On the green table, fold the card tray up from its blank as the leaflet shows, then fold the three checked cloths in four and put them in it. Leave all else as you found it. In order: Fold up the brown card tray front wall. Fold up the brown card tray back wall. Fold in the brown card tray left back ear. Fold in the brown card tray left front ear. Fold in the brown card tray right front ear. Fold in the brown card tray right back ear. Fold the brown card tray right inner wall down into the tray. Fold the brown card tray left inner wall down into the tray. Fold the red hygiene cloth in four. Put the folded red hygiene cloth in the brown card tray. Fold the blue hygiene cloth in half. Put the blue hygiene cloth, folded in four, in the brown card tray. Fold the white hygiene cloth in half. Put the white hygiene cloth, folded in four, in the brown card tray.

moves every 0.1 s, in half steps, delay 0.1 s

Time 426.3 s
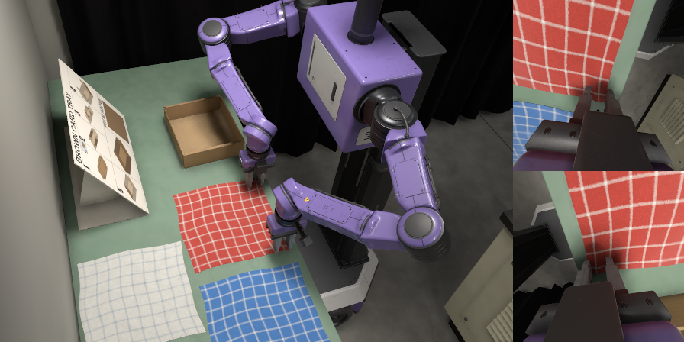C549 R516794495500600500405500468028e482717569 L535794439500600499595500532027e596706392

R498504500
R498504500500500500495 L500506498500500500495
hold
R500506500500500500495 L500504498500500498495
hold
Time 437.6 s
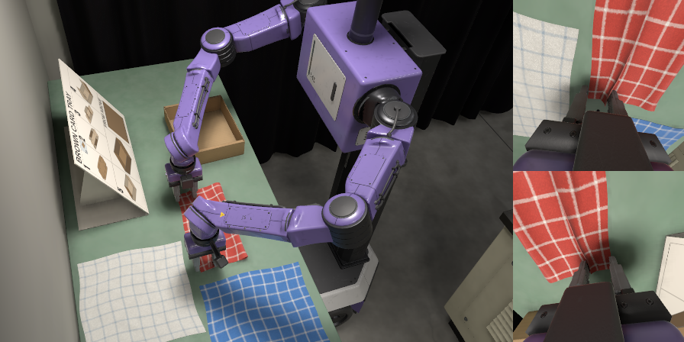C549 R465793479501600501405501467040e485718557 L483793422500600500594500533040e558708401

R466484490 L470484489e480506512
R472476491 L472476491
R481478493 L483480493
L491488497
hold
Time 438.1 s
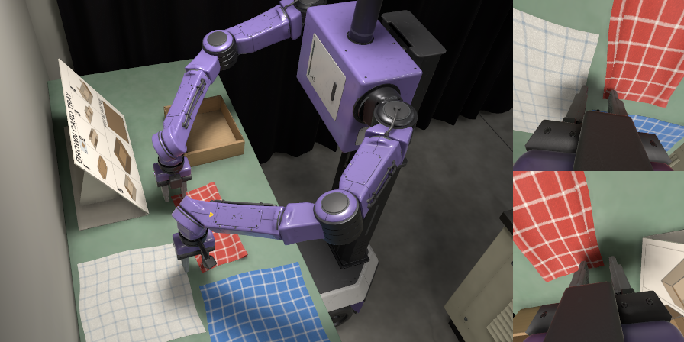C549 R458790477500600501405501467040e487717553 L477790420500600500594500533040e554708403

hold
hold
R504496497500508500500e500504502 L507494495
R509494494500516500500e500502500 L517488491
R513490492500524500500e500498498 L524482488
R514490489500526500500e501494496 L528482487
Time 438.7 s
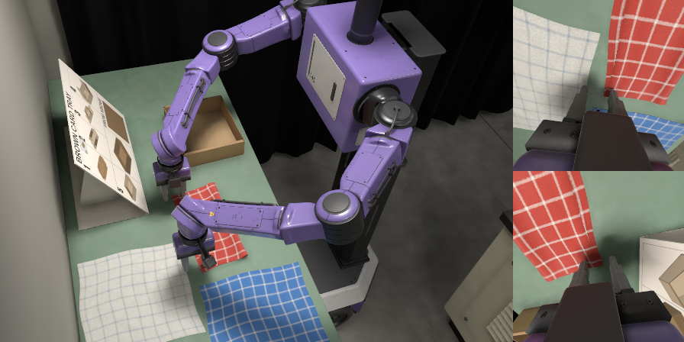C549 R458789476500600501404501471040e487717553 L477789420500600499594500533040e555707402

R514490487500528500500e503494493 L530482487
R516490487500530500503 L530480487
R516490487500532500500 L532478486
R518490487500534500500 L534478486
R520490484500536502500 L538476487502502500500
